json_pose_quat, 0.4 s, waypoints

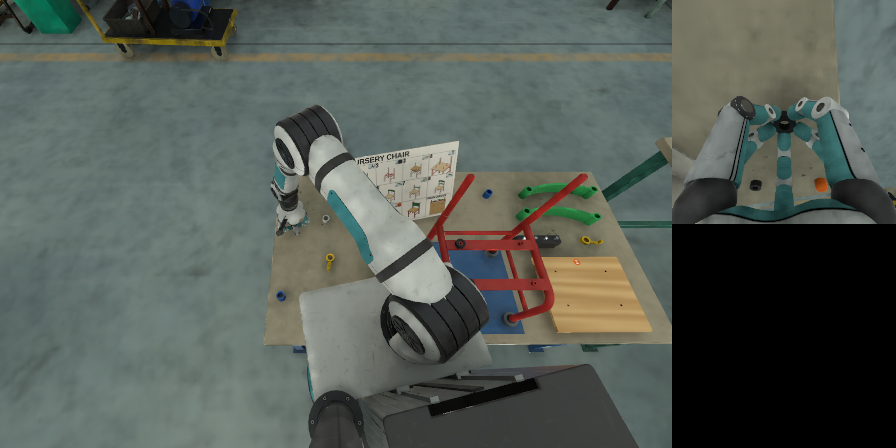R 552 223 38, 0 0 -100, 99 11 0, 22, tips 0 -20 145, 19 -7 144, 12 16 143, -10 15 144, -18 -5 143. Base. Head -12 62. Camera 7 176 1032, 46 -10 -88, -21 -98 0
{"arm": {"position": [0.552, 0.223, 0.038], "rotation": [0.001, -0.667, -0.745, -0.002], "gripper": 0.022, "thumb": [0.000, -0.020, 0.145], "index": [0.019, -0.007, 0.144], "middle": [0.012, 0.016, 0.143], "ring": [-0.010, 0.015, 0.144], "little": [-0.018, -0.005, 0.143]}, "base": [0.000, 0.000, 0.000], "head": [-0.210, 1.082]}

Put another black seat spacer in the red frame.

{"arm": {"position": [0.508, 0.142, 0.149], "rotation": [0.002, -0.689, -0.725, 0.001], "gripper": 0.008, "thumb": [0.000, -0.013, 0.142], "index": [0.011, -0.004, 0.139], "middle": [0.008, 0.010, 0.140], "ring": [-0.005, 0.006, 0.139], "little": [-0.012, -0.003, 0.140]}, "head": [-0.208, 1.082]}
